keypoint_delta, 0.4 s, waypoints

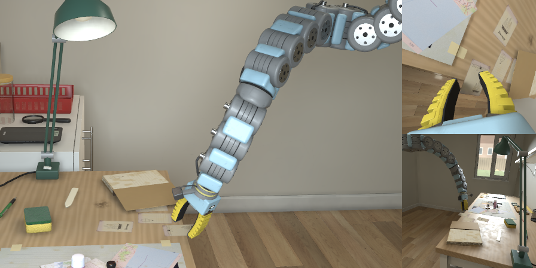R -7 710 1470, -34 89 29, -68 -45 58, 44. Base. Camera 741, 1 30 95, 100 -5 0

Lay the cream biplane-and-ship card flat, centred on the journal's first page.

R555527470438470551453424538 B500500500
